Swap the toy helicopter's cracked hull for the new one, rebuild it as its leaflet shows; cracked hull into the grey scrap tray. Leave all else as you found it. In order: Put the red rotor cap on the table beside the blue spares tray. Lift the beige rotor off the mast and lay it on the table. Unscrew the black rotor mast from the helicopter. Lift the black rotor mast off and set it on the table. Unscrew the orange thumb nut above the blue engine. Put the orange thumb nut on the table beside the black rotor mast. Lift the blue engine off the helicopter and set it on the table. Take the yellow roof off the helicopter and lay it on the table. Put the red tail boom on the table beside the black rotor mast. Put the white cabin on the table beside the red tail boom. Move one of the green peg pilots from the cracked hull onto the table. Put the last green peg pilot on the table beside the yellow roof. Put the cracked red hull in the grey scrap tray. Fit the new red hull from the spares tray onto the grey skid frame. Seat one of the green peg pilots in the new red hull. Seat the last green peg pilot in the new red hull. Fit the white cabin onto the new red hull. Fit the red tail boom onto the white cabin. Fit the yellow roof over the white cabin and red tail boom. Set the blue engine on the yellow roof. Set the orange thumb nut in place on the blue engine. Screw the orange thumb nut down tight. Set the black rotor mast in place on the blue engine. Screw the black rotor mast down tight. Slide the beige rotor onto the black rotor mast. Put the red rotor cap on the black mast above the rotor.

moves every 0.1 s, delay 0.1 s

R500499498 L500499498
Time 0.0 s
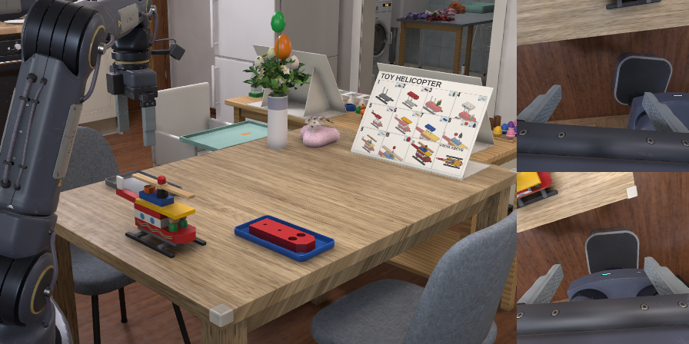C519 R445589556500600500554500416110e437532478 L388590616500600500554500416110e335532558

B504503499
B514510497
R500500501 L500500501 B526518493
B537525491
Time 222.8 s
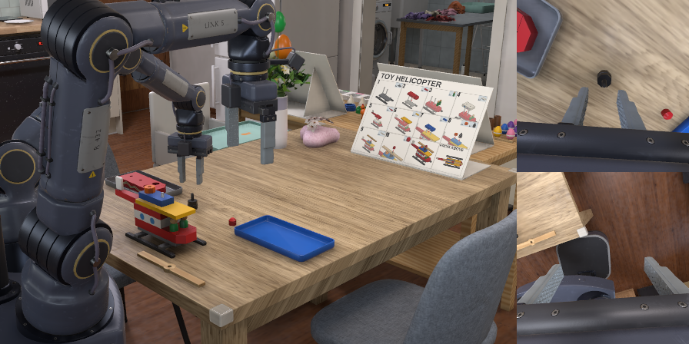C519 R498589530500600500550500413110e446531471 L457658683500600500597500475038e424559624

L499500499
L500499499
hold
hold
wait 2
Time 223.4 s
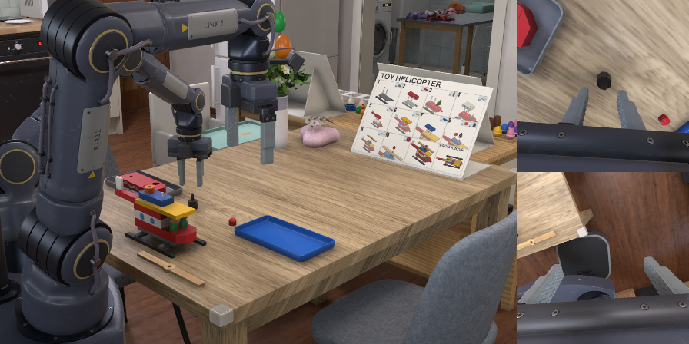C519 R498589530500600500550500413110e446531471 L457658683500600499597500476038e424559624

L500499499
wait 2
L499499499
L499501499
L500509498501499500500
L501518498
L501527499501499500500
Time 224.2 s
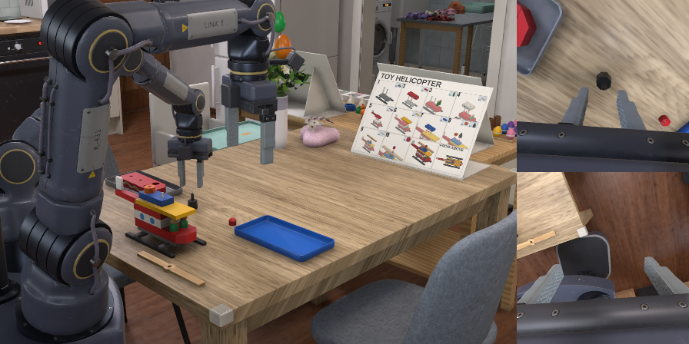C519 R498589530500600500550500413110e446531471 L457660683500600500597500476038e425560624

L500530500
L499525499
L498516499500500500477
L499508499
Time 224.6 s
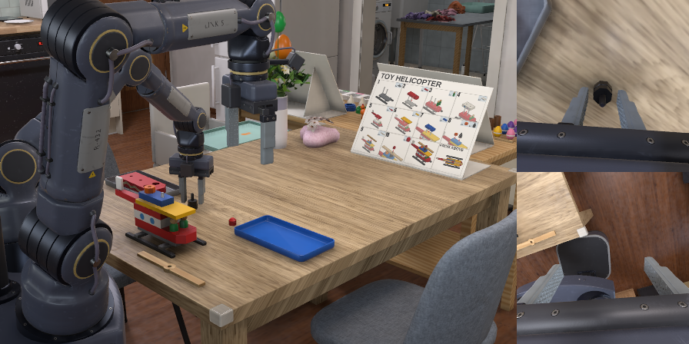C519 R498589530500600500550500413110e446531471 L457673683500600501597500477038e428566627

hold
L500500500
hold
hold
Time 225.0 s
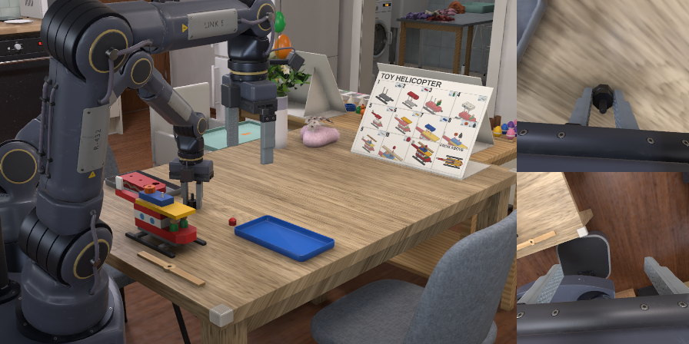C519 R498589530500600500550500413110e446531471 L457674683500600500597500477025e428567628

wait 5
L499500500
hold
hold
L499488498500491500500
L498475494500482500500e501486486
L496466484500477500500e499477477
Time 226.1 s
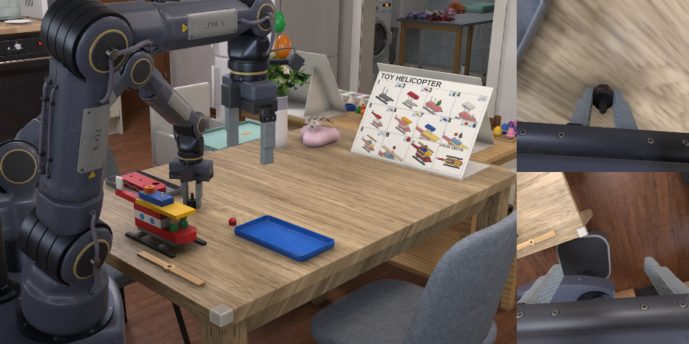C519 R498589530500600500550500413110e446531471 L457673683500600500598500482025e428566627

L494465476500474500500e497473472
L494472477500476500500
L495482482500478500500
L496488484500469500500
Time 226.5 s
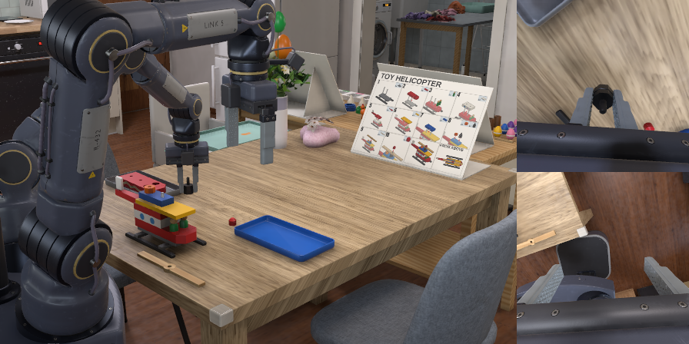C519 R498589530500600500550500413110e446531471 L455659674500600501598500522025e427554615

L496489484500460500500
L496490484500459500500
L496491484500462500500
L495489481500465500500
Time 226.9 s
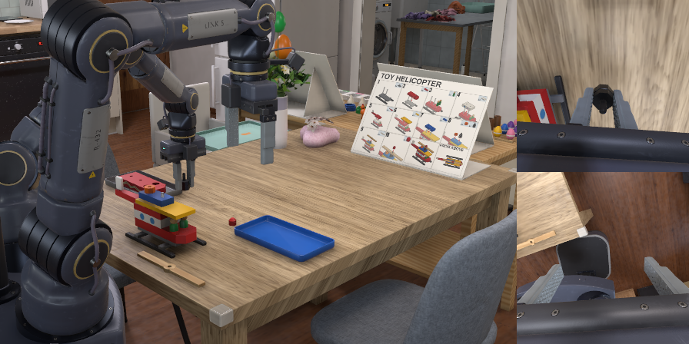C519 R498589530500600500550500413110e446531471 L453655668500600501576499565025e428551608

L493487475500466500500e503491472
L491483467500460500500e502489463
L490479461500453500500e500489455
L490478459500450500500e499491451
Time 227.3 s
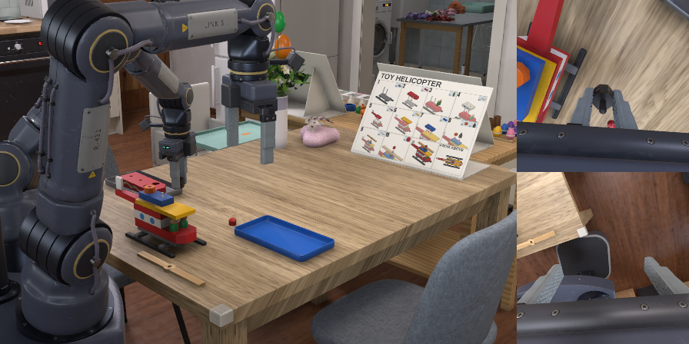C519 R498589530500600500550500413110e446531471 L451649657500600501529499596025e429547595

L491479461500452500500e499495452
L493484470499462500500e500499462
L494489479499469500500
L496493487500470500500
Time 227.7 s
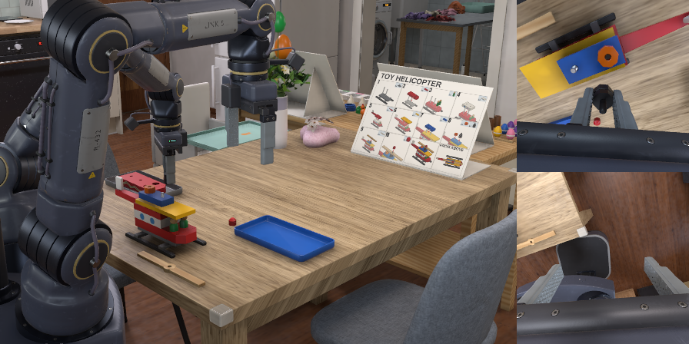C519 R498589530500600500550500413110e447531471 L447640640500600501457499590025e428544572

L497495490500469500500
L496495489500474500500
L496495487500481500500
L495498484500486500500
